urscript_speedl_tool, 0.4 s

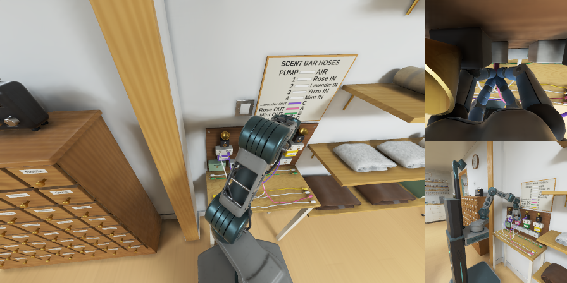R 234 584 555, -15 95 27, 73 29 -62, 4, tips 0 -13 157, 16 0 157, 0 9 157, -11 0 158. Base. Camera 811, 0 66 75, 100 0 0

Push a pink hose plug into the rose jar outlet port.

speedl(in_tool([0.000, 0.000, 0.000, 0.00, 0.00, 0.00]), a=5)
rq_move(237)
set_thumb([0.000, -0.095, 0.055])
set_index([0.120, 0.000, 0.090])
set_middle([0.000, 0.135, 0.095])
set_ring([-0.137, 0.000, 0.097])
set_base([0.000, 0.000, 0.000])
